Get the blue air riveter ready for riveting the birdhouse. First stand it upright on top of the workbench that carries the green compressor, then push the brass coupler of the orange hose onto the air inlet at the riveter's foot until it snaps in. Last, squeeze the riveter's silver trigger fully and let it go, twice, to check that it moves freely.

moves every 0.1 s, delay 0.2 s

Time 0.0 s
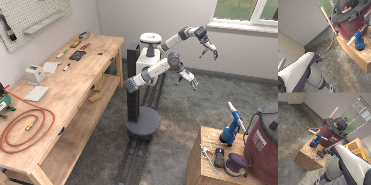C541 R580686481500600500597500476096t515488623i521606624m504606625r487607622l472604602e492689487 L642685570500600500403500524096t515512623i521394624m504394625r487393622l472396602e608670652

hold
R500498500 L500498500
R500494500e500494500 L500494500e500494500
R500487500e500487500 L500487500e500486500
R500480500e500480500 L500480500e500479500
R500474500e500475501 L499474500e499477499
R500472500e501473502 L500472500e499476498
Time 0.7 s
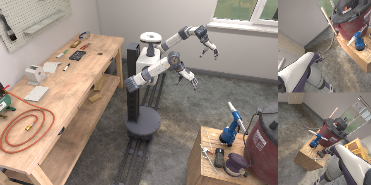C541 R580683480500600500597500476096t515488623i521606624m504606625r487607622l472604602e492684487 L643682570500600500403500524096t515512623i521394624m504394625r487393622l472396602e608666652

R500473500e501474502 L500473500e499476498
R500476500e500477501 L500476500e499477499
R500479500e500478500 L500479500e500478500
R500479500e500479500 L500479500e500478501
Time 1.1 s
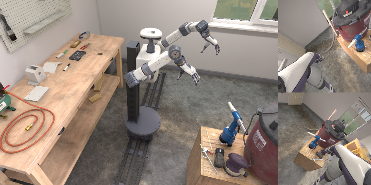C541 R580672480500600500597500476096t515488623i521606624m504606625r487607622l472604602e492674487 L642671570500600500403500524096t515512623i521394624m504394625r487393622l472396602e608656651

R500479500e500479499 L500480500e501478501
R500477500e500477500 L500477500e500477500
R500477500e500477500 L500477500e500477500
R500478500e500477500 L500477500e500477500
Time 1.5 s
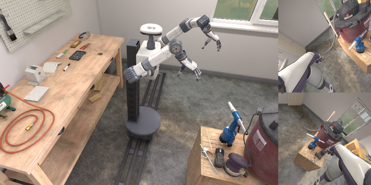C541 R580662481500600500597500476096t515488623i521606624m504606625r487607622l472604602e492665487 L642662570500600500403500524096t515512623i521394624m504394625r487393622l472396602e608648651

R500478500e500478499 L500478500e501477500
R500477500e500477500 L500477500e500477500
R500477500e500477500 L500477500e500477500
R500480500e500479499 L500480500e501478501
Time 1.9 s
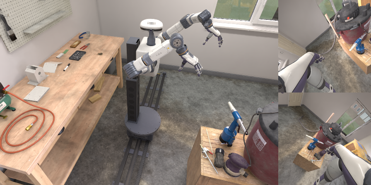C541 R580655481500600500597500476096t515488623i521606624m504606625r487607622l472604602e492656487 L642654570500600500403500524096t515512623i521394624m504394625r487393622l472396602e608639651

R500484500e499483497 L500484500e503479503
R500490500 L500490500e502486502
hold
hold
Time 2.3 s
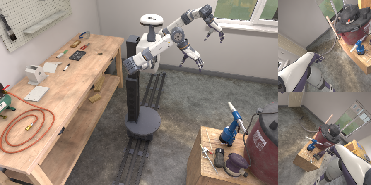C541 R580647481500600500597500476096t515488623i521606624m504606625r487607622l472604602e492649486 L642646570500600500403500524096t515512623i521394624m504394625r487393622l472396602e608631652

hold
hold
hold
B500497502
